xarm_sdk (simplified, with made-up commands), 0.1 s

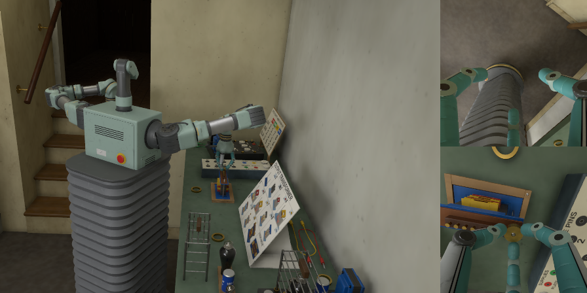R 468 -267 972, 0 0 -100, 98 19 0, 24, tips 0 -20 147, 17 11 147, -18 10 147. L 398 401 1050, 1 0 -100, 100 0 1, 81, tips 0 48 146, 42 -25 146, -42 -24 147. Base. Camera -1159 -1000 1779, 84 39 -36, 45 -89 8
right.set_servo_cartesian([468.4, -266.9, 972.3, 179.8, 0.0, 100.8])
right.set_gripper_position(146)
right.move_thumb(0.0, -20.0, 146.9)
right.move_index(17.0, 10.5, 147.2)
right.move_middle(-17.8, 10.5, 146.5)
left.set_servo_cartesian([398.4, 401.1, 1049.5, 179.5, -0.1, 89.8])
left.set_gripper_position(484)
left.move_thumb(0.0, 47.9, 146.1)
left.move_index(42.3, -24.6, 146.4)
left.move_middle(-42.1, -24.3, 146.7)
base.move(0.0, 0.0, 0.0)

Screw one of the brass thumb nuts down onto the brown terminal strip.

right.set_servo_cartesian([468.2, -266.9, 968.3, 179.8, 0.0, 77.3])
right.set_gripper_position(55)
right.move_thumb(0.0, -20.0, 145.9)
right.move_index(17.0, 9.6, 147.1)
right.move_middle(-13.8, 7.5, 146.5)
left.set_servo_cartesian([398.3, 401.1, 1049.5, 179.5, 0.0, 89.8])
left.set_gripper_position(481)
left.move_thumb(0.0, 47.8, 146.1)
left.move_index(42.0, -24.4, 146.4)
left.move_middle(-41.8, -24.0, 146.7)
base.move(0.0, 0.1, 0.0)
